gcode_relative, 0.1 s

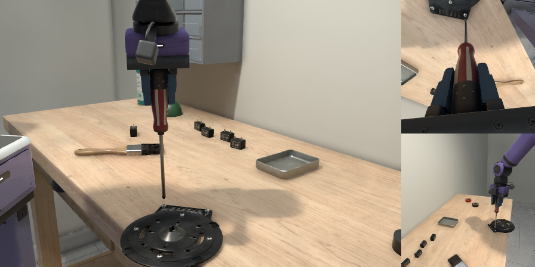R 690 105 211, -3 15 -99, -96 -29 -2, 27. Camera 836 -495 331, -12 95 -29, 99 13 1

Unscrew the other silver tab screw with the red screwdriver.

G91 G1 X1.4 Y0.3 Z0.3 A-0.3 B-0.1 C-11.2 S17.6
